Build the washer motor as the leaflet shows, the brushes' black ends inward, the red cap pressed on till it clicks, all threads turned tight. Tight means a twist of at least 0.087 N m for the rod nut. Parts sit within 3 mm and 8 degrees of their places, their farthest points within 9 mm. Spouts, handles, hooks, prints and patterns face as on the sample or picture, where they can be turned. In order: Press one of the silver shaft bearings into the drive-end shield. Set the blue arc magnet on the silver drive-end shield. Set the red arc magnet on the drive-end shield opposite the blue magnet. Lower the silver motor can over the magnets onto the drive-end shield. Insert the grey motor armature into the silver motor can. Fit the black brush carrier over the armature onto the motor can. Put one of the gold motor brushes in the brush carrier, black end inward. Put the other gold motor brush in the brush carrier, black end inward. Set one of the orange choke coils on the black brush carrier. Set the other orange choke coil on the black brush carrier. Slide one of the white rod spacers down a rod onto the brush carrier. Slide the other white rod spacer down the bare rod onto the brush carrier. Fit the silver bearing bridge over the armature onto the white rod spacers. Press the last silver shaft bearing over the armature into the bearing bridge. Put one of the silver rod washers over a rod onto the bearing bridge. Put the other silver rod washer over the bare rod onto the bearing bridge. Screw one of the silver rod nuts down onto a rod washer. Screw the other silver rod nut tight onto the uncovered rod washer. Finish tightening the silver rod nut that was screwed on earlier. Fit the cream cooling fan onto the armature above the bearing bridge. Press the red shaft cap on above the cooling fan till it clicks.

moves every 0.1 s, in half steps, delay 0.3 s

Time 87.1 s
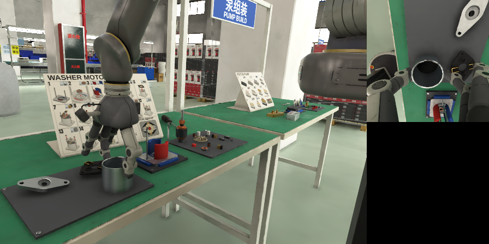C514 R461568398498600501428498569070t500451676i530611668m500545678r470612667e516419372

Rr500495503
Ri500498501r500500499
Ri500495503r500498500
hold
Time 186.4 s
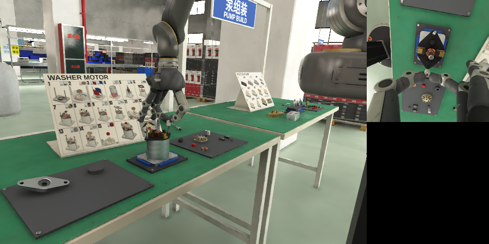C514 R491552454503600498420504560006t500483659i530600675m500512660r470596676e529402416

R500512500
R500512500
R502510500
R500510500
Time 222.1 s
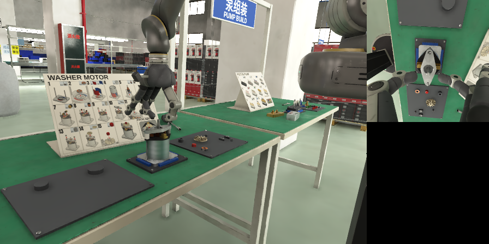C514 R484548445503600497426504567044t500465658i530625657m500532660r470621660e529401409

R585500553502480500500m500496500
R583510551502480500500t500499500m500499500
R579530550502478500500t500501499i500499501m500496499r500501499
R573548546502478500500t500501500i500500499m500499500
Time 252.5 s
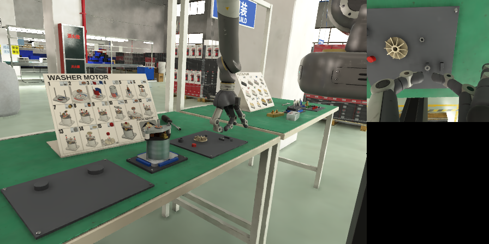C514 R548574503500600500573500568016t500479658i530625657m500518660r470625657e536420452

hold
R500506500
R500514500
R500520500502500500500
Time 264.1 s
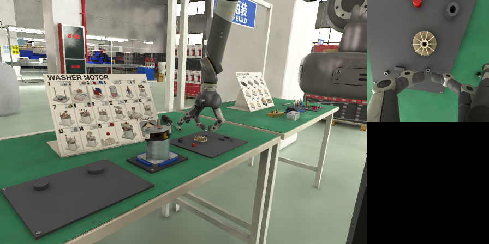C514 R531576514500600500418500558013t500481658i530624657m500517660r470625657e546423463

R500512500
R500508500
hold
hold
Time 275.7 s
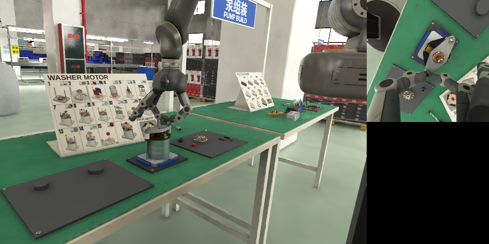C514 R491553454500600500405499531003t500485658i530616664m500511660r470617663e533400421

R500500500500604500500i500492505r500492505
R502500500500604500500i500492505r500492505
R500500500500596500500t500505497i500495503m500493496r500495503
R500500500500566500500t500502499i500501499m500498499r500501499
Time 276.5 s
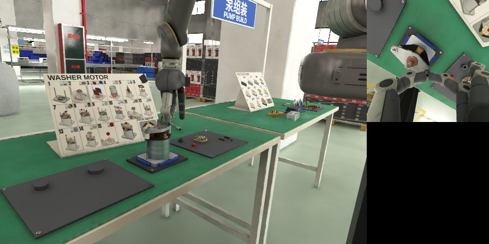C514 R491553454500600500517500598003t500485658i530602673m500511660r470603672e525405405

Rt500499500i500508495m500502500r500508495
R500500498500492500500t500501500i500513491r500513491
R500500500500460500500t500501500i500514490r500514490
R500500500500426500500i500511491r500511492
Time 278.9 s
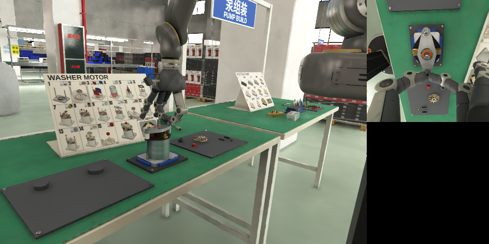C514 R491553454500600500440500580003t500485658i530609668m500511660r470609669e530402415

R500500500502566500500t500502499i500501499m500498499r500499501
R500500500500528500500t500499500i500505497m500501500r500501499
R500500500500474500500t500497500m500502500
R500500502500428500500m500502500
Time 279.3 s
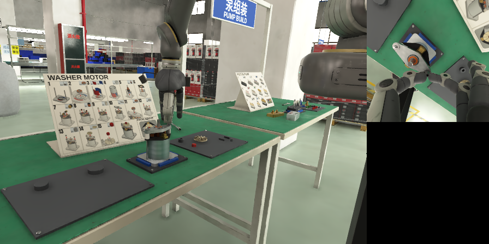C514 R491553454500600500511500599003t500485658i530602673m500511660r470606671e525405405

R500500500500404500500
R498500500500396500500t500499500i500509494m500502500r500509494
R498500500500394500500t500501500i500513491r500512491
R498498500500394500500t500501500i500514490r500512491
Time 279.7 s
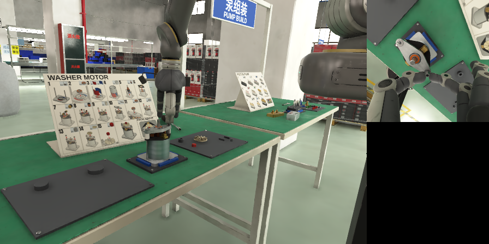C514 R491553454500600500482500598006t500483658i530607670m500513660r470608670e526404407

R500498500500394500500i500510492r500506495
R502500498500394500500t500505500i500507494m500496500r500508493
R500500498500396500500t500505500m500495500
R500500500500404500500t500505500
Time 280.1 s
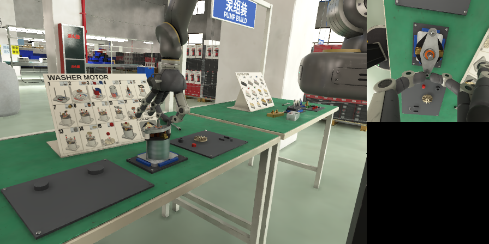C514 R491553454500600500416500554008t500483658i530619661m500514660r470617664e531401416

R498500500500434500500t500501499m500499500
R498502500500474500500t500503497i500498502m500496497r500502498
R498502500500526500500t500504496i500493506m500493495r500498502
R500500500500572500500t500506496m500491495r500494505
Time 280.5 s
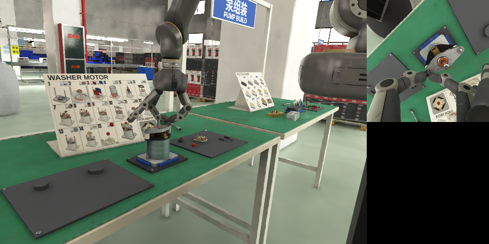C514 R491553454499600500402499482003t500485659i530624657m500512661r470621660e535400425

R500500500500596500500i500492506r500492506
R500500502500604500500t500507496i500492506r500491507
R500500502500608500500i500492506m500491495r500493505e475508455
R500500502500606500500i500492505r500493505
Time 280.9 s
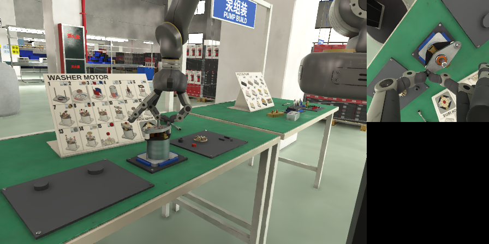C514 R491553454500600500401500511003t500485658i530619662m500511660r470618663e535400423

R500500500500606500500i500492505r500496502
R500500500500606500500i500492505r500497502
R500500500500604500500i500492505r500498501
R500500500500596500500t500505497i500495503m500493496r500498501
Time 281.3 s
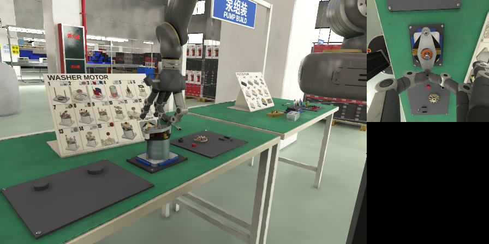C514 R491553454500600500440500580003t500485658i530609669m500511660r470609670e530402414

R500500500500566500500t500502499i500501499m500498499r500499500
R500500500500528500500t500499500i500505497m500501500r500501499
R500500500500474500500t500497500m500502500r500502499
R500500500502428500500m500503500
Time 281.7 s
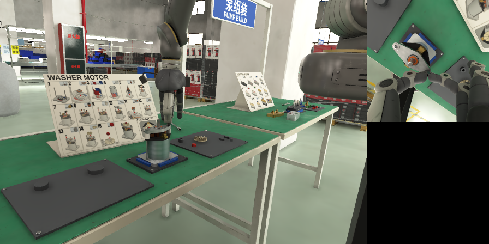C514 R491553454500600500511500599003t500485658i530601674m500511660r470606671e525404406

R500500502502404500500t500498500m500502500
R500500500500396500500i500508495r500507495
R498500500500394500500i500513491m500501500r500512491
R498498500500394500500i500514490r500512491
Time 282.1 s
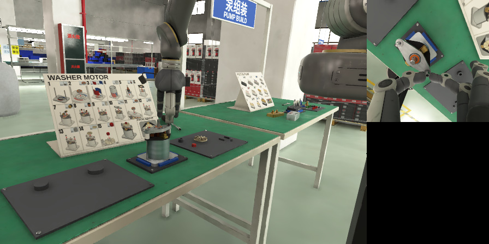C514 R491553454500600501482499598007t500483658i530606671m500513660r470608670e526404407

R500500498500394498500i500511491r500511492
R500500498500394498500t500505500i500507493m500496500r500508493e516496533
R500500500500396500500m500495500
R500500500500404500500t500505500m500495500r500502498
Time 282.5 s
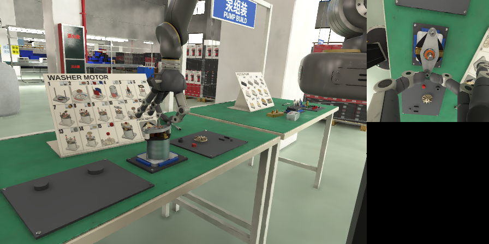C514 R491553454500600500416499554008t500483658i530619662m500514660r470618662e531401417

R500500502500434500500t500500499m500499500
R500500500500472500500t500502497i500504496m500496497r500502498
R500502500500526500500t500504496i500501499m500492495r500498501
R500502500498572500500t500506496i500497503m500491494r500494505
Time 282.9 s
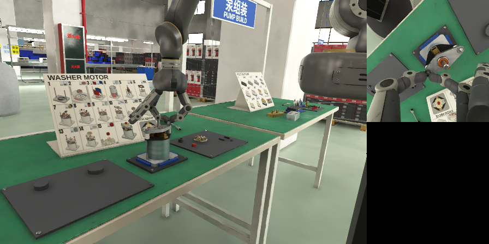C514 R491553453500600501402500482003t500485659i530619662m500512661r470622660e535400424

R500500500498596500500i500494504m500491495r500492506
R500500500500604500500i500494505r500494505
R500500500500606500500i500494504m500491495r500495503
R500500500500606500500i500492505r500498501e475508453
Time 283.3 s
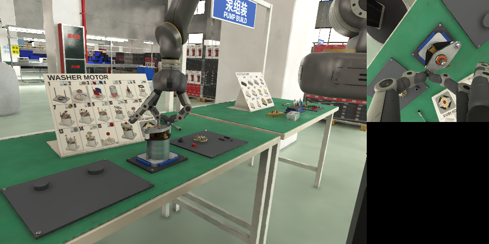C514 R491553454500600500401500511003t500485658i530616664m500511660r470615665e534400423

R500500500500606500500
R500500500502606500500i500493504r500494503
R500500500500604500500i500493504r500494504
R500500500500596500500t500505497i500496502m500493496r500496502
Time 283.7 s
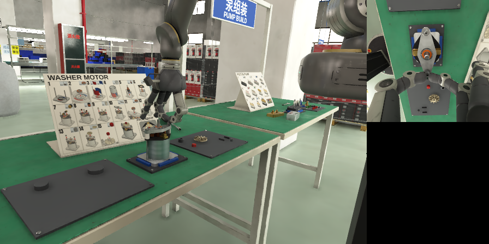C514 R491553454500600500440500580003t500485658i530608670m500511660r470609670e530402415

R500500500500566500500t500502499i500501499m500498499r500502499
R500500500502534500500t500499500i500504498m500501500r500505497
R500500500500512500500t500497500m500502500
R500500502500502500500m500502500
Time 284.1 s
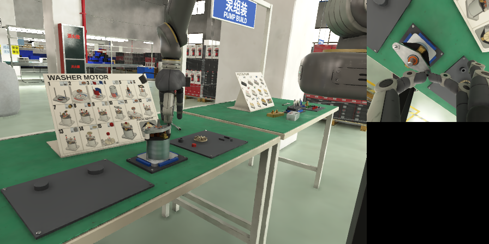C514 R491553454500600500511500599003t500485658i530601674m500511660r470603673e525405406

Rt500499500i500503498m500502500r500503498
Ri500510493m500502500r500509493
R500500500500494500500i500513491r500511492
R500500500500462500500i500514490r500512491
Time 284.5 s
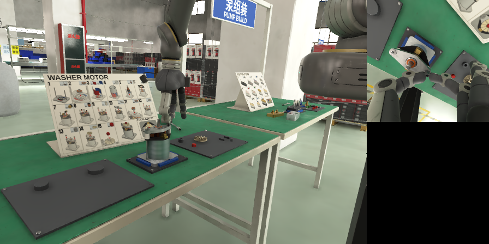C514 R491553454499600500521500598006t500483658i530606671m500513660r470608670e524405404

R500500500500426500500i500510492r500509493
R500500500500404500500i500506495
R500500500500396500500i500504496r500503497
R498498498500394500500
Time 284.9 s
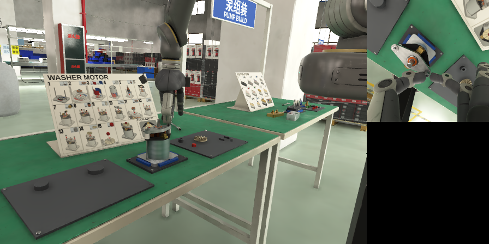C514 R491553454500600500501500600008t500483658i530620661m500514660r470621661e525405405

R498498498500394500500
R500500500500394500500i500504496
R500500500500394500500t500504500i500504497m500496500
R500500500500396500500t500505500m500495500
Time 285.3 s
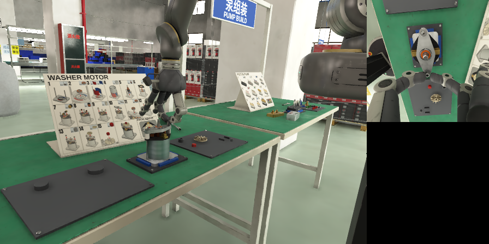C514 R491553454499600500429500570008t500483658i530621660m500514660r470624658e530402414

R500500498500404500500t500502500
R500500500500434500500t500500499m500499500
R500500500500474500500t500502498i500499501m500496498r500498501
R500500500500526500500t500505497i500494505m500493496r500493506
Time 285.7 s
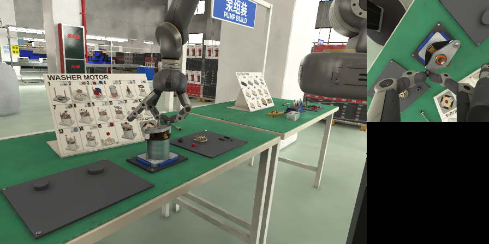C514 R491553454500600500400500497004t500485659i530624658m500512660r470624657e534400423

R500500500500572500500t500506496i500493506m500491494r500493506e480504467
R500500500500596500500i500493506r500492506
R500500500500604500500t500507496i500492506m500490494r500492506
R500500502500606500500i500492506r500492506
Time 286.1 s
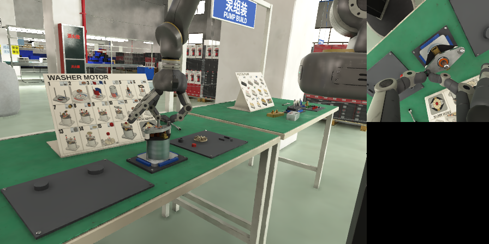C514 R491553454499600500400499493003t500485658i530622660m500511660r470621660e536400425

R500500502500606500500i500492506r500492505
R500500502500606500500i500492505r500492505
R502500502500606500500i500492505r500492505
R502500500500604500500i500495503r500492505
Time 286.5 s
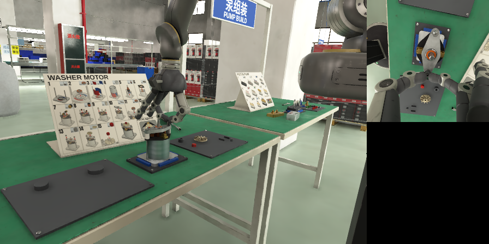C514 R491553454500600500425500566003t500485658i530613667m500511660r470612667e531401417

R502500500500596500500t500505497i500497502m500493496r500495503
R500500500500566500500t500502499i500501499m500497499r500501499
R500500500500528500500t500499500i500503498m500501500r500505497
R500500500500474500500t500497500m500502500
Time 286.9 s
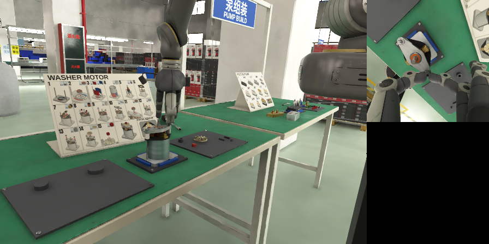C514 R491553454500600500496500600003t500485658i530605672m500511660r470602673e526404408

R500500500502428500500m500503500
R500500502502404500500t500498500
R500500500500396500500i500507495r500508495
R498500500500394500500i500512491m500501500r500513491
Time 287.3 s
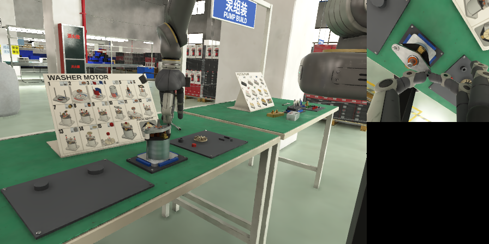C514 R491553454500600500500500600005t500484658i530607670m500512660r470606671e525405406

R498498500500394500500i500514490r500514490
R500500498500394498500i500511492r500511491
R500500498500394498500t500505500i500507494m500496500r500508493e516496531
R500500500500396500500i500503497m500495500r500505496
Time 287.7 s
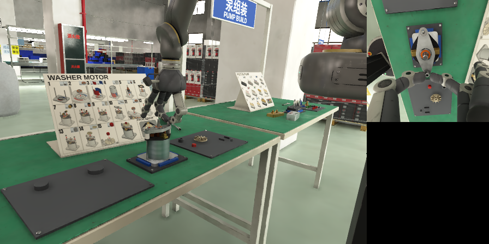C514 R491553454499600500429499570008t500483658i530615665m500514660r470615665e530402414

R500500500500404500500t500505500m500495500
R500500500500434500500t500500499m500499499
R500500500500472500500t500502498i500503498m500496497r500498502
R500502500500526500500t500504496i500499501m500492495r500494505
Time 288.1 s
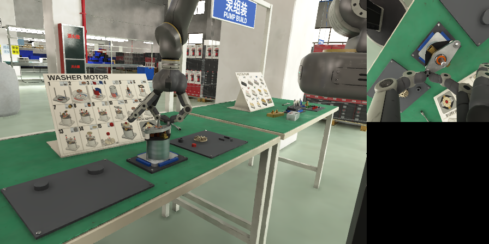C514 R491553454500600500400500497004t500485659i530621660m500512661r470625657e534401422

R500500500498572500500t500506496i500494504m500491495r500491508
R500500500498596500500i500492506r500492507
R500500500500604500500i500492506m500490495r500492506
R500500500500608500500i500492505r500492506
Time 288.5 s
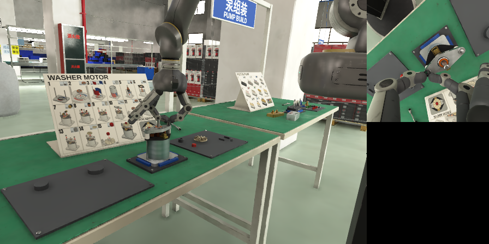C514 R491553454500600500400500493003t500485658i530621660m500511660r470622660e535400424

R500500500500606500500i500492505r500493505
R500500500500606500500i500492505e475510451
R500500500502606500500i500492505
R500500500502604500500i500492505m500491495r500501499
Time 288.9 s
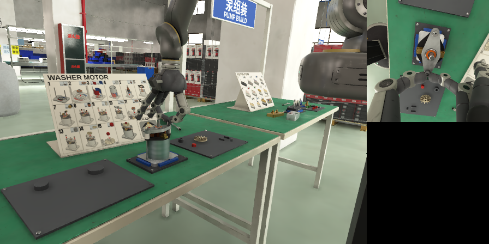C514 R491553454500600500425500567003t500485658i530611668m500511660r470609669e531401417

R500500500500596500500t500505497i500495503m500493496r500501499
R500500500500566500500t500502499i500501499m500498499r500501499
R500500500500528500500t500499500i500505497m500501500
R500500500500474500500t500497500m500502500r500504498
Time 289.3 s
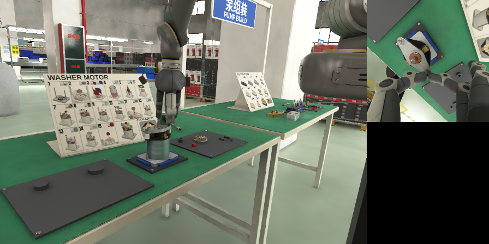C514 R491553454500600500496500600003t500485658i530602673m500511660r470605672e526404407

R500500502500428500500m500502500
R498500500500404500500t500498500i500504498m500503500r500507496
R498500500500394500500i500509494r500510493
R500500500500392500500i500513491r500509493
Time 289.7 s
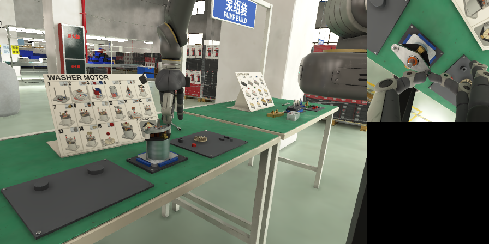C514 R491553454500600500501500600005t500484658i530605671m500512660r470604673e525405405

R500498500500394500500i500513490r500506495
R500500500500394500500i500511492r500512491
R500500498500396500500t500505500i500508494m500496500r500514488
R500500498500398500500m500495500
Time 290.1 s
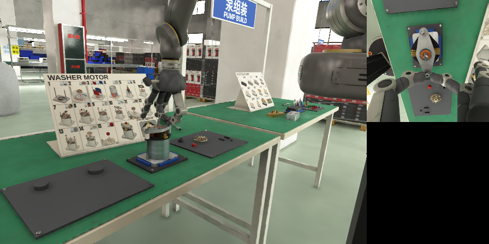C514 R491553454500600500428500570008t500483658i530615665m500514660r470611668e529402414

R500500500500404500500t500505500m500495500
R500500500500432500500t500500499m500499500
R500500500500472500500t500502498i500500499m500496497r500505496
R500502500500526500500t500504496i500497502m500493495r500501499
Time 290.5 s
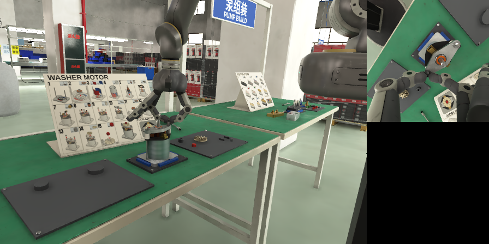C514 R491553453500600500400500498004t500485659i530624658m500512661r470619662e534401423

R500500500500572500500t500506496i500493506m500491494r500496503
R500500502500596500500i500493506m500491495r500492506e476504461
R500500502500604500500i500494504m500490495r500493505
R500500500500606500500i500495504r500496503
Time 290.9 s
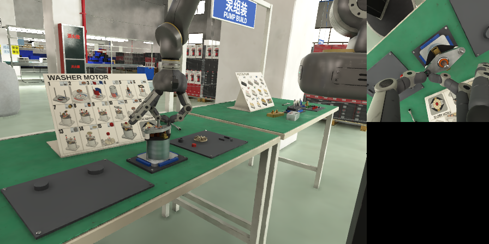C514 R491553454500600500400500493003t500485658i530618663m500512660r470619662e535400425

R500500500500606500500i500496503
R500500500500606500500i500494504m500491495r500501499
R500500500500606500500i500496502
R500500500500604500500i500499501
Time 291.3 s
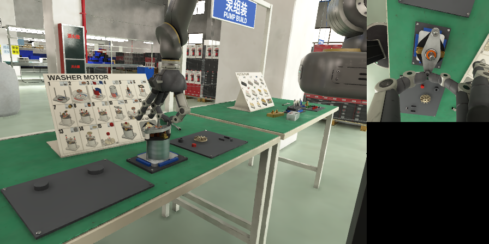C514 R491553454500600500425500566003t500485658i530611668m500511660r470607671e530401417

R500500500500596500500t500505497i500501500m500493496r500499501
R500500500500566500500t500502499m500498499r500500501
R500500500502534500500t500499500m500501500
R500500500500514500500t500497500m500502500
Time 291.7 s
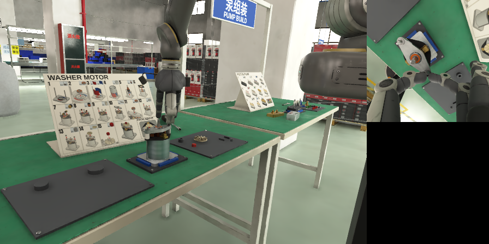C514 R491553454500600500496500600003t500485658i530607671m500511660r470608670e526404408

Rm500503500
Rt500498500i500504497r500503498
Ri500505496m500502500r500510493
R500500500502492500500i500513490r500509493
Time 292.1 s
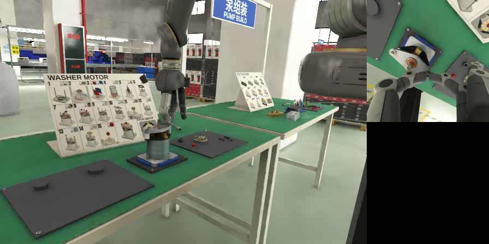C514 R491553454500600500521500598005t500484658i530605672m500512660r470607671e524405404

R500500500502460500500t500501500i500513491
R500500500500426500500i500518486r500505496
R500500502500406500500i500515488r500507495
R498498500500396500500i500509492r500514488
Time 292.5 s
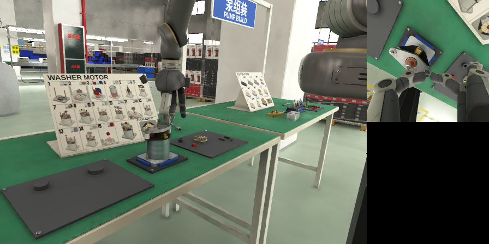C514 R491553454500600501515500599008t500483658i530607671m500514660r470613667e524405404

R498500498500394498500i500505496r500511491
R498500500500394500500i500503497
R500500500500394500500e520494535
R502498500500394500500t500504500m500496500
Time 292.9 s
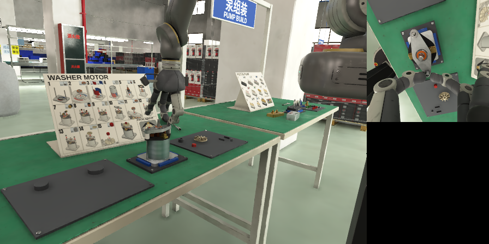C514 R491553454500600500445499583008t500483658i530622659m500514660r470620661e528402412

R500498498500396500500t500505500m500495500
R500500500500404500500t500505500m500495500
R500500500500434500500t500500499m500499500
R498502500500474498500t500502497i500498501m500496497r500499501
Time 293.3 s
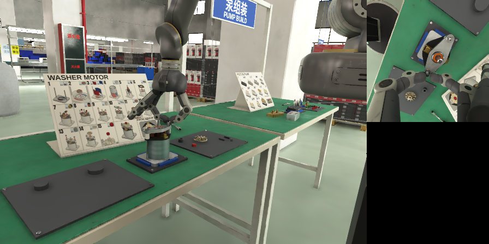C514 R491553453499600500401499516005t500484658i530624657m500513660r470625657e533401420

R498502500500526498500t500504496i500493506m500492495r500495504
R500500500500572500500t500506496i500493506m500491494r500492507
R500500500500596502500i500492506m500491495r500492506
R500500502500604500500i500492506r500492506
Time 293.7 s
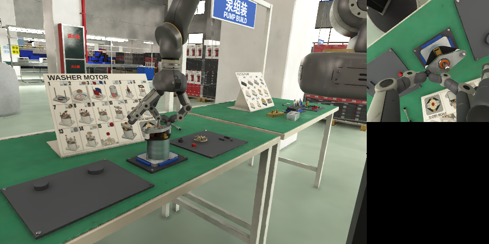C514 R491553454500600500402500479003t500485658i530623658m500511660r470625657e535400425

R500500502500606500500i500492506r500492506
R500500502500606500500i500492505r500492505
R502500500500606500500i500492505r500492505e475510455
R502500500500606500500i500492505r500492505
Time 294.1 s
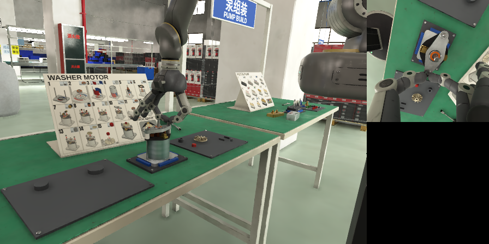C514 R491553454500600500413500550003t500485658i530614665m500511660r470615665e532401419

R502500500500604500500i500492505r500492505
R502500500500596500500t500505497i500495503m500493496r500495503
R500500500502566500500t500502499i500501499m500498499r500501499
R500500500502528500500t500499500i500505497m500501500r500505497
